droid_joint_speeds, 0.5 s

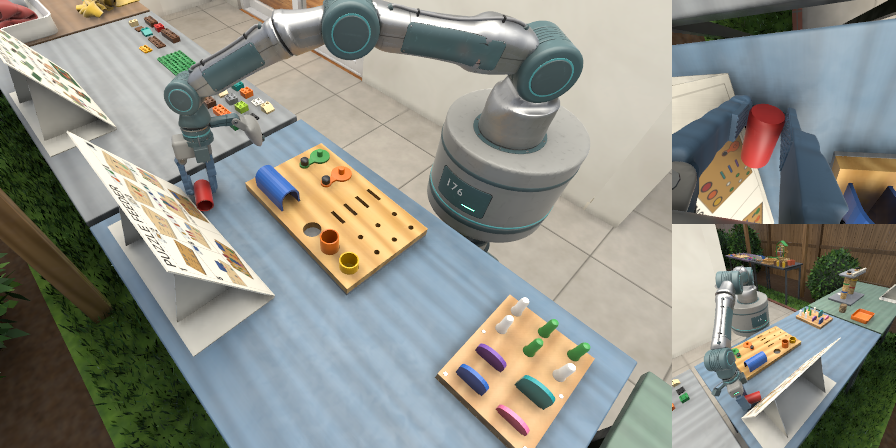R joints 39 73 46 10 61 -114, 641 -442 18, 11 12 -99, -94 34 -6, 40. Torso joints 162. Base. Camera 853 294 729, -41 -47 -78, -76 65 1

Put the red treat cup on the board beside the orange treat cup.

[-0.05, -0.28, 0.39, 0.01, -0.07, -0.24, 0.66, 0.000, 0.000, 0.000, 0.000]
